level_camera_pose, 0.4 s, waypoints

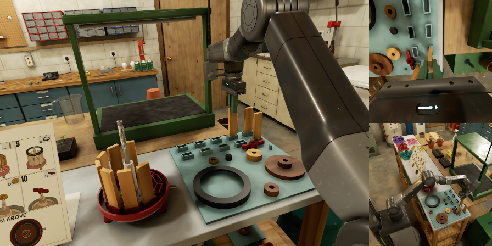R 172 326 840, 0 100 0, -31 0 95, 11. Base. Camera 471, -3 41 91, 100 7 0
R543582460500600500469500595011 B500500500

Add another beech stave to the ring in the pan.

R536568454500600500477500597000
